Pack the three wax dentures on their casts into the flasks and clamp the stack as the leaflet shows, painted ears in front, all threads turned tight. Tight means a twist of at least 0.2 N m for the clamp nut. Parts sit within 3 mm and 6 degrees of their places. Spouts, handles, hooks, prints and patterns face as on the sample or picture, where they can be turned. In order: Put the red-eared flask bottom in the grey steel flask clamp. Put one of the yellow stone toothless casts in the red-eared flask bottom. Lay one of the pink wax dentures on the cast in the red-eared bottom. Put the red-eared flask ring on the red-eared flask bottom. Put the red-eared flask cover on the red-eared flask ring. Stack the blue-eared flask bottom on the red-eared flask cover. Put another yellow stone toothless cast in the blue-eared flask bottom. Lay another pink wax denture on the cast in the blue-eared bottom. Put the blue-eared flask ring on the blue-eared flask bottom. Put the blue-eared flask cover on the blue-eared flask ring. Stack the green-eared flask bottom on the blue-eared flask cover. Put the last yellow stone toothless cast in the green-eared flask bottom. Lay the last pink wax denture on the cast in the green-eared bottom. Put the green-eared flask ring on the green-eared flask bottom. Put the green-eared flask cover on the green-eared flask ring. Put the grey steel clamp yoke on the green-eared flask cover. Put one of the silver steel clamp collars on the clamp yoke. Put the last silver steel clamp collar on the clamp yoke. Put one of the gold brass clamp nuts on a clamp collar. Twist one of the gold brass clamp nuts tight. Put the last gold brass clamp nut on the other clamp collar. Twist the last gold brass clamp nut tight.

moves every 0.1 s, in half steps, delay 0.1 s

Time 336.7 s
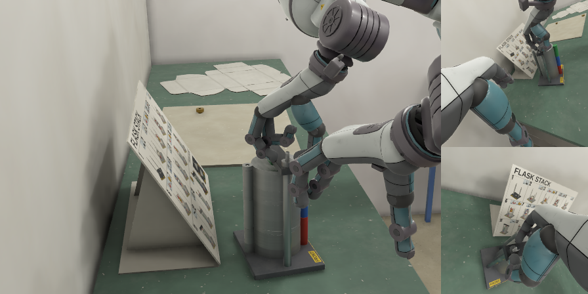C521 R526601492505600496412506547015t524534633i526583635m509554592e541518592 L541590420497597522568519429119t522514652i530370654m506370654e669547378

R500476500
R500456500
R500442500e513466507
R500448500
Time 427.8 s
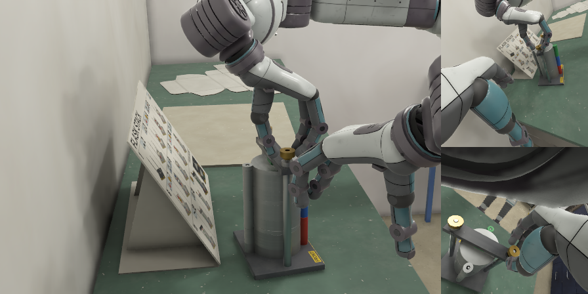C521 R526593491500600499599500517024t522536653i534581654m509580655e536545585 L542590420497597523568519429119t522514652i530370654m506370654e669547378

Ri500496500m500499500
Rt500504500i500501500m500500499
Rt500503499i500499499m499496498
Rt501509498i499496499m499492498
R500502500500504500500t501510497i499494499m499491498e500490504
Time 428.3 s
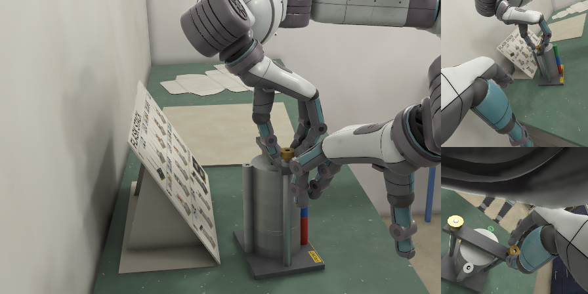C521 R526593491500600499599500517019t522540653i534579654m509579655e536545585 L541590420497597523568519429119t522514652i530370654m506370654e669547378

R500500500500520500500t501510497
R500500502500542500500t501512496i499494498m500492497
R498502502500572500500t500511497m500493497e493500575
R498500504500594500500
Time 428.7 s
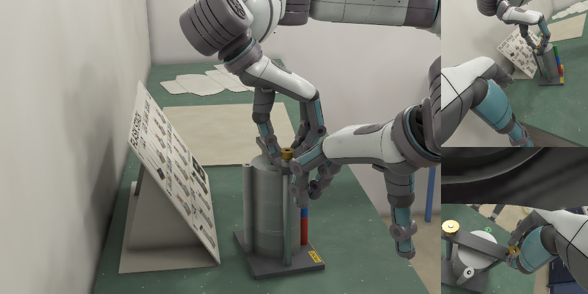C521 R526593491500600499600501502016t522540653i533577654m509577655e535544589 L542590420497597523568519429119t522514652i530370654m506370654e669547378

R500500504498606500500t500513496i499494498m500493497e500484619
R500500504496608500500t500515495i499492498m500491496e508468624
R500500504496606500500t501516495
R500500504496602500500e524436598
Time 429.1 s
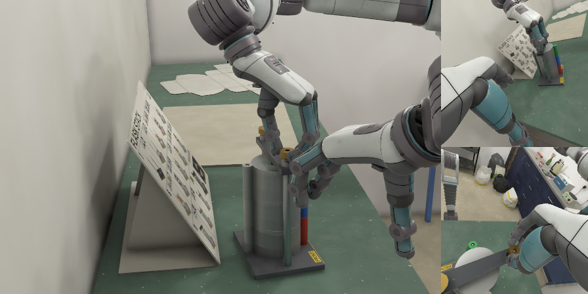C521 R526593491498600501576502435016t522541653i534577654m509577655e535539610 L541590420497597523568519429119t522514652i530370654m506370654e669547378

R502500502496594500500
R502500502496584500500e536396543
R502500502498576500500
R502500502498568500500
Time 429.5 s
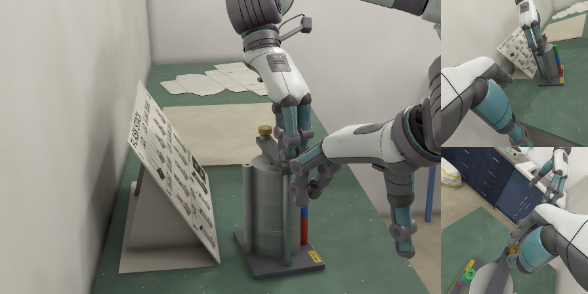C521 R526593491499600501517501401016t522541653i534577654m509577654e541523625 L541590420497597523568519429119t522514652i530370654m506370654e669547378

R502500500498560500500e554374475
R502500500500556502500
R502500500500556502500
R502500502500554502500e571386429
